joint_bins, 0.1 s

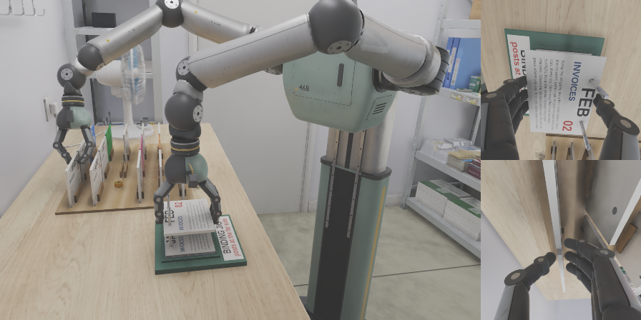R joints -58 142 12 69 -15 48 -9, 665 -442 103, 17 29 -94, -86 51 0, 13, tips 0 -17 144, 23 14 147, 0 14 147, -23 15 146. L joints 109 -1 -124 73 -63 28 -46, 591 -2 79, -1 1 -100, 86 -51 -2, 100, tips 0 61 145, 23 -57 147, 0 -58 147, -23 -58 147. Torso joints 774. Base. Camera 1026 614 485, -65 -68 -34, -73 68 3

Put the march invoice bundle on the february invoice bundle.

128 128 128 128 128 128 128 10 128 129 128 128 127 128 128 127 128 128 127 128 124 127 126 126 130 125 128 174 128 128 128 128 128 128 128 128 128 128 128 128 128 128 128 128
